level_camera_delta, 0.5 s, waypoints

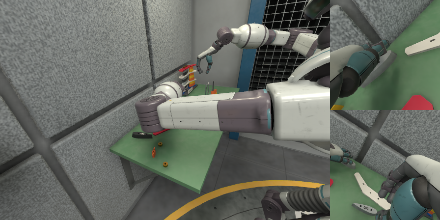R 259 297 1070, 1 100 1, -82 0 58, 25, tips 21 35 154, 33 81 155, 9 81 155. L -15 567 990, -1 100 0, 64 1 -77, 36, tips 75 -127 92, 38 -177 119, 6 -190 126. Base. Camera 1422, -4 49 87, 100 8 0

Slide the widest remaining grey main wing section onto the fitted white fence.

R500500500500500500499t500500500i500501500 L510522507500500500499t499499500i500500501m500500500 B500500500
